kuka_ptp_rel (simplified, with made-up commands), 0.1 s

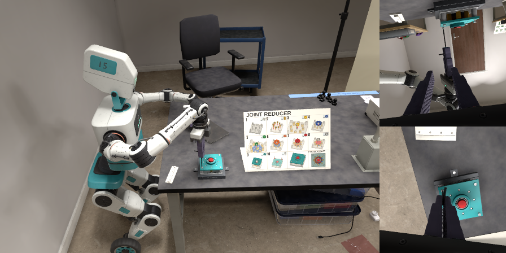R joints 124 45 -99 82 112 -108 -119, 479 -284 145, 0 0 -100, 38 92 0, 3. L joints 66 41 -60 103 141 -38 118, 461 -54 162, 0 -100 0, 100 0 0, 36. Torso joints 211. Base. Camera 451 -1253 990, -2 82 -57, 100 -2 -6

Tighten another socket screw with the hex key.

R: PTP_REL {A1 -0.03, A2 -0.02, A3 0.18, A4 0.07, A5 -0.03, A6 -0.12, A7 -6.48}
R: GRIP(0.0)
L: PTP_REL {A1 0.03, A2 0.06, A3 0.03, A4 0.08, A5 0.02, A6 0.02, A7 0.04}
